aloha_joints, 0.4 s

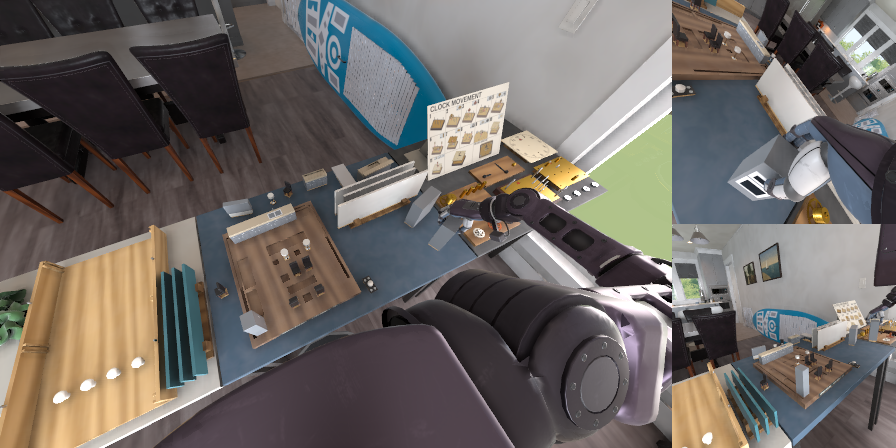R joints -54 61 37 93 101 -45 -54, 284 -485 180, -1 -1 -100, 92 38 -1, 37, tips 13 14 104, 20 63 105, 5 64 105, -8 34 49, -18 34 44. Torso joints 801. Base. Head -25 58. Camera 112 -33 748, 48 -22 -85, -42 -91 0
[-0.946, 1.060, 0.645, 1.630, 1.764, -0.781, -0.946, 0.45, 0.013, 0.014, 0.104, 0.020, 0.063, 0.105, 0.005, 0.064, 0.105, -0.008, 0.034, 0.049, -0.018, 0.034, 0.044, 0.801, 0.000, 0.000, 0.000, -0.435, 1.011]

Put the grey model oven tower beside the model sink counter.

[-0.886, 0.940, 0.748, 2.031, 1.011, -0.911, 0.177, 0.27, 0.014, 0.037, 0.099, 0.019, 0.052, 0.103, 0.005, 0.054, 0.102, -0.009, 0.035, 0.048, -0.018, 0.035, 0.043, 0.801, 0.000, 0.000, 0.000, -0.432, 1.012]
